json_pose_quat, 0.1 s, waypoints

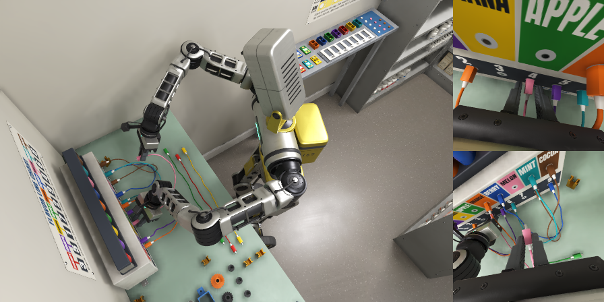R 545 -22 224, 36 27 -89, 27 -95 -18, 14. L 594 182 64, 57 28 -77, 44 -90 0, 25. Base. Camera 349 559 1277, -11 -47 -88, -99 14 5
{"right": {"position": [0.545, -0.022, 0.224], "rotation": [0.118, -0.966, -0.117, -0.200], "gripper": 0.014}, "left": {"position": [0.594, 0.182, 0.064], "rotation": [0.076, -0.917, -0.213, -0.328], "gripper": 0.025}, "base": [0.000, 0.000, 0.000]}

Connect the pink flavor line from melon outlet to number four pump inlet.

{"right": {"position": [0.549, -0.019, 0.221], "rotation": [0.111, -0.965, -0.127, -0.202], "gripper": 0.000}, "left": {"position": [0.590, 0.181, 0.069], "rotation": [0.077, -0.916, -0.210, -0.333]}}
